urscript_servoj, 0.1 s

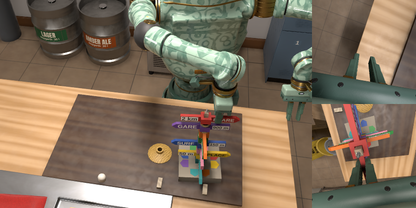R joints 119 6 -99 56 -110 116 -71, 592 -43 1064, 0 0 -100, -99 15 0, 9. L joints 108 65 -107 122 94 -80 76, 492 280 916, 34 -5 -94, -14 -99 0, 24. Torso joints 270. Base. Camera 1270 -294 1890, -67 6 -74, 9 100 -1
servoj([2.0683, 0.0963, -1.7274, 0.9748, -1.9170, 2.0195, -1.2306]) # right
rq_move(235) # right
servoj([1.8907, 1.1321, -1.8634, 2.1378, 1.6371, -1.3932, 1.3333]) # left
rq_move(200) # left
set_torso([0.270])
set_base([0.000, 0.000, 0.0000])

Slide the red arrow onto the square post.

servoj([2.0520, 0.1027, -1.7252, 0.9914, -1.9203, 2.0003, -1.2112]) # right
rq_move(255) # right
set_base([0.000, 0.000, -0.0001])
